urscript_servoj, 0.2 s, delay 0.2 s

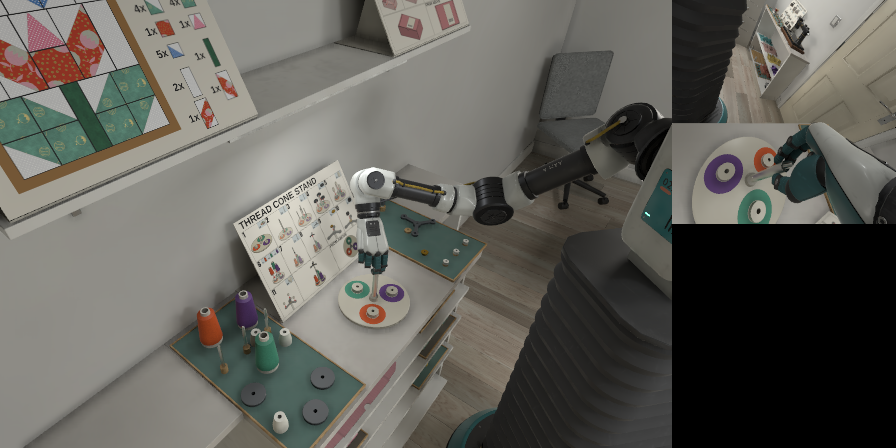R joints 35 24 69 59 -107 -88, 491 -321 136, 1 0 -100, 0 100 0, 9, tips 15 31 124, 24 57 126, 6 53 126, -10 40 66, -21 39 60. Torso joints 458. Base. Camera 750 516 941, -14 -78 -61, -99 17 1
servoj([0.6027, 0.4230, 1.2050, 1.0307, -1.8653, -1.5369])
rq_move(230)
set_thumb([0.015, 0.031, 0.124])
set_index([0.024, 0.057, 0.126])
set_middle([0.006, 0.053, 0.126])
set_ring([-0.010, 0.040, 0.066])
set_little([-0.021, 0.039, 0.060])
set_torso([0.458])
set_base([0.000, 0.000, 0.0000])

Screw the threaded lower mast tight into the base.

servoj([0.5706, 0.4387, 1.2496, 1.0505, -1.8218, -1.4462])
rq_move(255)
set_thumb([0.016, 0.045, 0.121])
set_index([0.022, 0.049, 0.123])
set_middle([0.005, 0.049, 0.122])
set_ring([-0.010, 0.040, 0.061])
set_little([-0.020, 0.039, 0.055])
set_base([0.000, 0.000, 0.0004])
